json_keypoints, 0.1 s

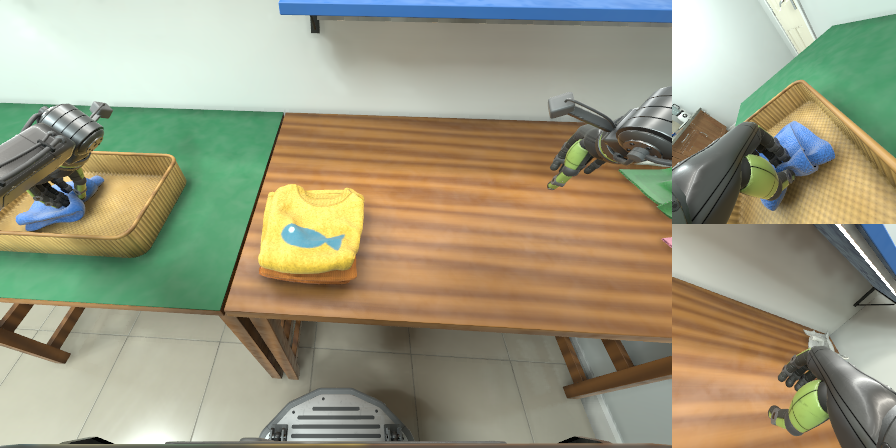R 506 -416 125, 13 0 -99, 84 -54 11, 35, tips 15 22 124, 21 72 126, 4 72 126, -12 72 122, -28 75 109. L 541 572 36, 1 16 -99, -5 -99 -16, 4, tips 15 -38 124, 20 -57 126, 3 -58 126, -13 -51 122, -27 -52 109. Base. Head 0 52. Camera 97 0 490, 62 0 -78, 0 -100 0
{"right": {"points": [489.9, -416.2, 244.3, 482.5, -401.1, 122.3, 528.6, -430.7, 128.3], "thumb": [14.8, 21.6, 124.3], "index": [20.7, 71.8, 125.6], "middle": [3.9, 71.6, 125.6], "ring": [-12.4, 72.0, 121.9], "little": [-27.9, 74.7, 109.1]}, "left": {"points": [539.5, 552.7, 154.9, 540.7, 560.0, 34.5, 541.9, 584.0, 38.4], "thumb": [15.3, -38.1, 123.7], "index": [20.3, -57.3, 126.2], "middle": [2.9, -57.5, 125.9], "ring": [-12.6, -50.6, 121.7], "little": [-27.4, -51.8, 109.3]}, "base": [0.0, 0.0, 0.000], "head": [-0.001, 0.899]}

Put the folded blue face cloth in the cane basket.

{"right": {"points": [489.6, -416.3, 244.5, 482.3, -401.0, 122.5, 528.4, -430.7, 128.5], "thumb": [14.7, 21.3, 124.9], "index": [20.6, 72.0, 125.6], "middle": [3.9, 71.8, 125.6], "little": [-27.8, 74.9, 109.1]}, "left": {"points": [537.6, 553.2, 172.1, 538.8, 565.8, 52.4, 539.8, 585.4, 56.1], "thumb": [20.9, -76.9, 101.7], "index": [19.1, -31.4, 114.0], "middle": [4.5, -44.3, 119.7], "ring": [-12.5, -49.0, 122.0], "little": [-27.3, -51.3, 109.2]}, "head": [0.001, 0.899]}
